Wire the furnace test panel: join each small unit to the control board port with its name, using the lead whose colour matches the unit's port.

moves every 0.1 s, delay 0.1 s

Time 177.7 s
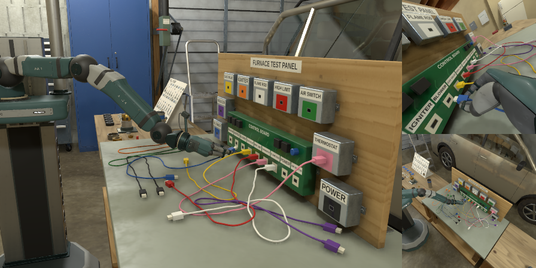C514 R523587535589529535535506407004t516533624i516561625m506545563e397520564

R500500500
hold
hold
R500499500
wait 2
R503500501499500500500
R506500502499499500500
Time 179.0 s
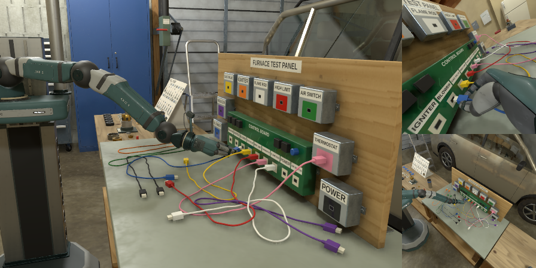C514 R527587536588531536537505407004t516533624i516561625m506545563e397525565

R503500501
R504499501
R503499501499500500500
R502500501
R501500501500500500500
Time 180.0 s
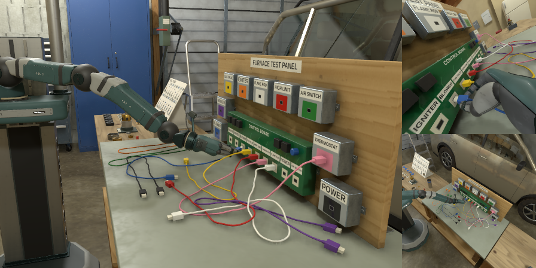C514 R529587537588531537537505407004t515533624i516561625m506545563e397529565

hold
R502499500
hold
R502498500
R502496500
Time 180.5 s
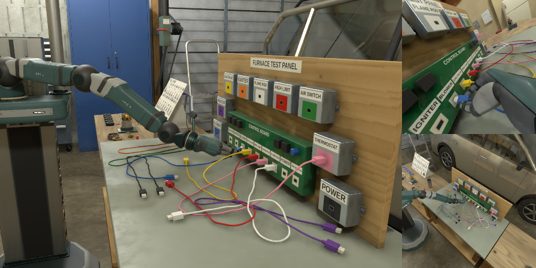C514 R529587537588531537537505407004t515533624i516561625m506545563e397529565

R502495501
R501494501
R501494501
R502495502
hold
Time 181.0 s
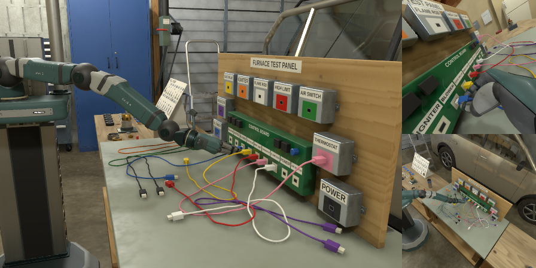C514 R529585537588531537537505407004t514534624i516561625m506545563e397527565

R502499502
R502500503t505517494
R501500504500500500500
R500499504
R500499505
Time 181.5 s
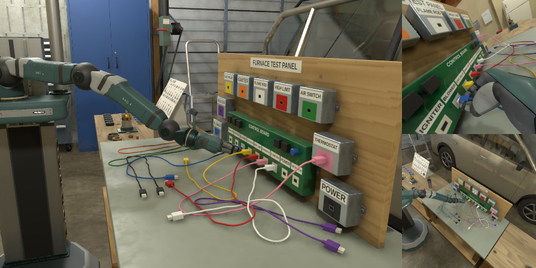C514 R529585538587531537537505407004t515534624i516561625m506545563e397527566

R501499505
R502500505500499500500
R502500505
R502500505
hold
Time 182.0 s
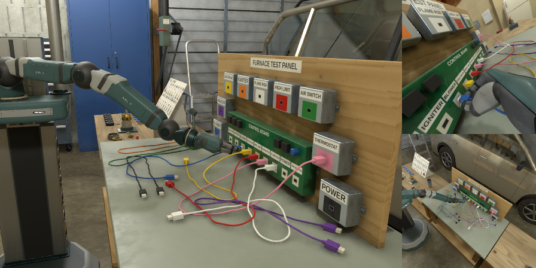C514 R529585538587531537538505408004t517534624i516561625m506545563e398526566

hold
hold
hold
hold
hold
hold
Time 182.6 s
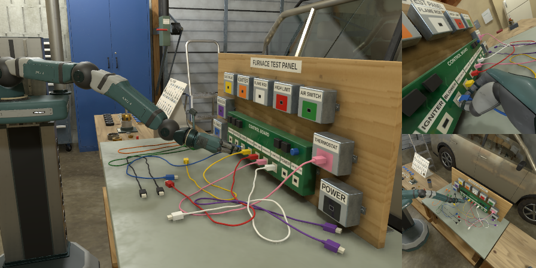C514 R529585539587531538538505408004t517534624i516561625m506545563e398526566

hold
hold
hold
R502498506
R503498508t502527489i505471487
Rt504539479i508460476
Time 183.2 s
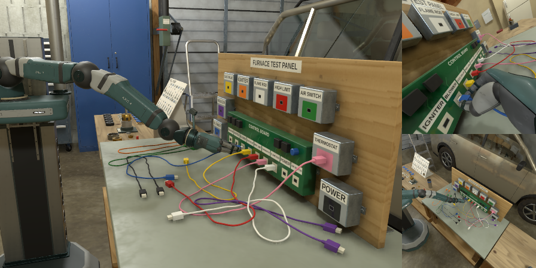C514 R529585539587531538538505408004t518535624i516562625m506545563e398526566

Rt504540477i509459475
R503499507t504540477i509458475
R504499509499499499500
R505500509
R506500510500499500500
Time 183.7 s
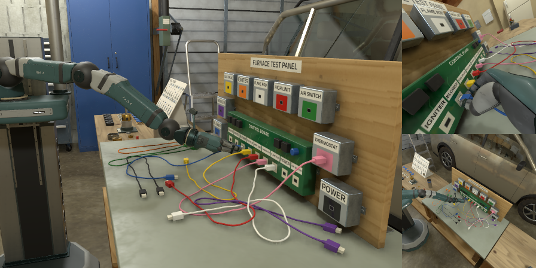C514 R529585539587531538538504408001t517538623i515564626m506545563e398527566

R506500511
R507501511
R508501512500498500500
R509501513
R509501513
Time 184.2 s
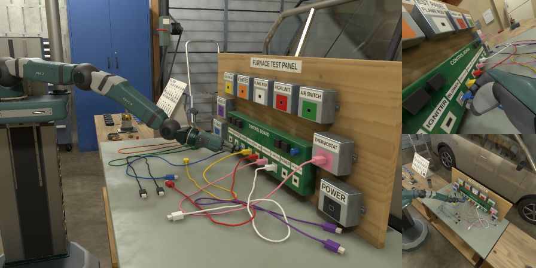C514 R530584540587531538539505408000t515540622i515566626m506545563e398529567

R509501513t506535479i510453473
R509502514
R509503514
R509503512
R510502510
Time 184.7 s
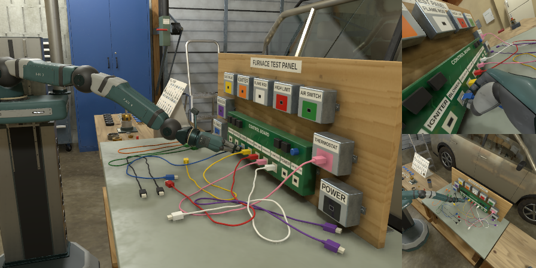C514 R531584540587531538539505408000t513541621i515567626m506545563e398530567

R510501510
R510500511
R509500513
R509500515
R510502515
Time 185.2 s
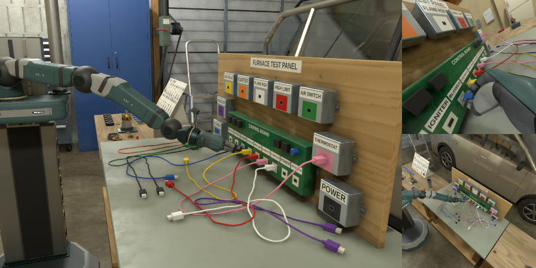C514 R531584540587531539539505408000t512542621i515567626m506545563e398530567

R509503514
R507503510
R504502507
R501501504500500500500
R500500502
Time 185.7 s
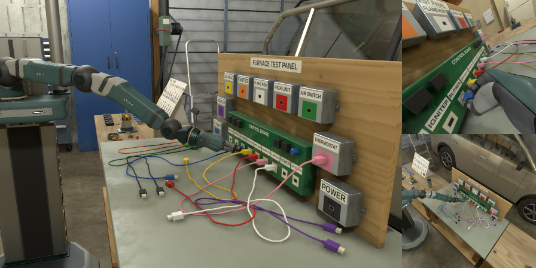C514 R531584540587531538539505408000t513542621i515568626m506545563e398529567

R500500503
R500500503
R500500502
R500500502500500500500
Rt507532482i509454476
Rt505522490i507461483m500500502
Rt503502499i502482495m500500504
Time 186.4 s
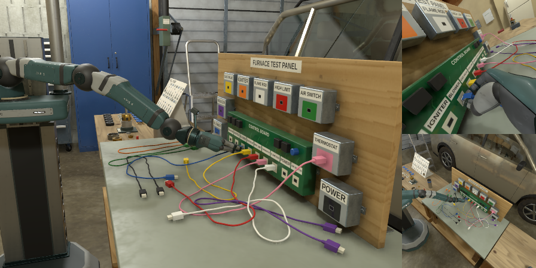C514 R531584540587531538539505408000t513542621i515567626m506545563e398528567

R500500502t502487502i500499499m500498508
R501500504t502486502i500503499m500499509
Rt501486502
Rt500493501i500502500m500501505
Rt500498500i500501500
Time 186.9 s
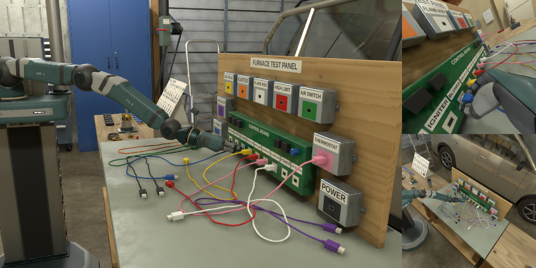C514 R531584540587531538539505408016t515525624i515569625m506543572e398528567

R500500500499500500500t500501500m500501503
R498500498497499501500t500501500i500499500
R496500496495499502500
R495499494494499502500t500501500
R495499494494499501500i500499500m500500499
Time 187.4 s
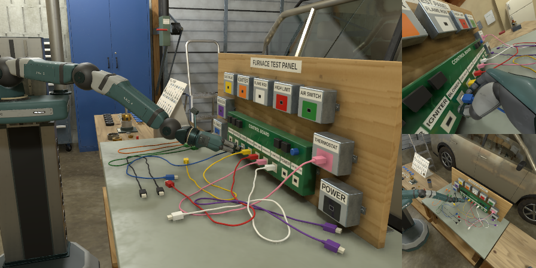C514 R530585540586534537540501408016t515525624i515569625m506544575e398526566

R497499496496499501500
hold
hold
R499499500500500500500
Rt500504500i500496500
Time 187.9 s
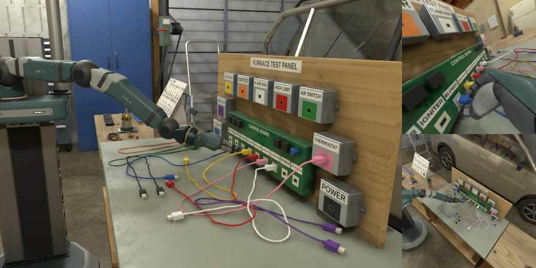C514 R529585538585537536540497408015t515526624i515568625m506544574e397525566

R500500500
Rt500504500i500496500
Rt500504500i500496500
Rt500504500i500496500
Rt500504500i500501500
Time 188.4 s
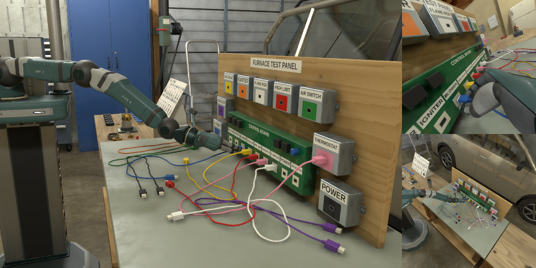C514 R529585538585537536540497408008t515531624i515564626m506544574e397525566

Rt500504500i500501500
Rt500504500
Rt500502499i501494499
Rt501508497i502487496m500500497
Rt502515495i503481494
